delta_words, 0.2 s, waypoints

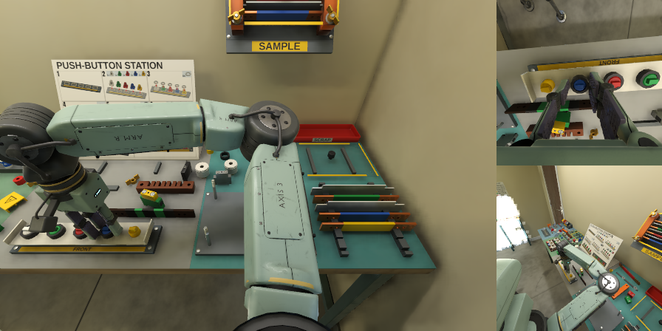R -312 427 255, 0 100 0, -100 0 9, 35. Base. Camera 484, 0 69 73, 100 0 0

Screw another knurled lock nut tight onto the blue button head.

R away 1 ccw 15 B500500500
